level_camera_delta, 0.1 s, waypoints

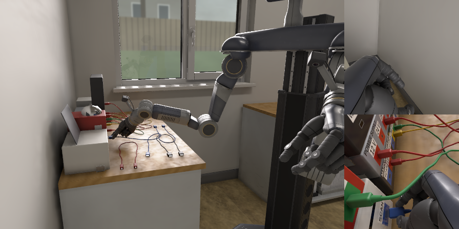R -293 372 1111, -75 63 -19, -6 23 97, 2, tips 5 34 123, 16 58 127, 6 45 62, -10 43 56, -22 42 51. L 214 180 388, -73 68 2, 4 1 100, 18, tips 15 -24 124, 15 -71 125, 6 -43 74, -10 -40 66, -21 -39 60. Base. Camera 1175, 0 23 97, 100 0 0

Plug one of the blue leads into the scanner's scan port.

R499502496505493503498t512526491i504473488m500500500r500499500l501500500 L500500500500500500501t500500500i500500500m500500500r500500499l500500500 B500500500
